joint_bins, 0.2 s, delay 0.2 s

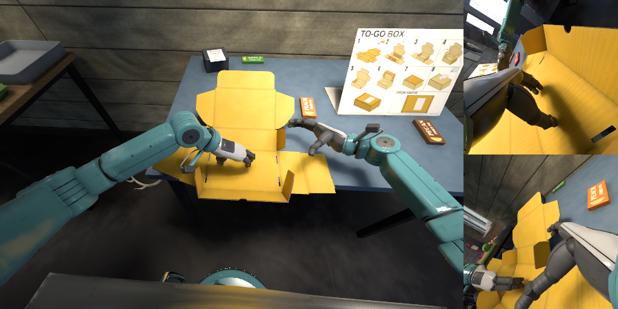R joints 36 39 -32 74 123 -52 12, 545 -168 894, -20 97 -12, 95 17 -24, 96, tips 15 -36 107, 21 129 107, 4 130 109. L joints 51 26 -59 99 61 -60 -39, 481 20 825, 26 -4 -96, -1 100 -4, 69, tips 15 -4 125, 21 -89 126, 4 -87 125. Torso joints 280. Base. Head 4 54. Camera 152 5 1325, 59 4 -81, 7 -100 0

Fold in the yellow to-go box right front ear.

130 127 127 125 128 127 127 255 128 128 128 128 128 128 128 128 128 126 126 127 122 128 132 123 126 129 120 128 128 135 128 128 131 127 128 128 128 128 128 128
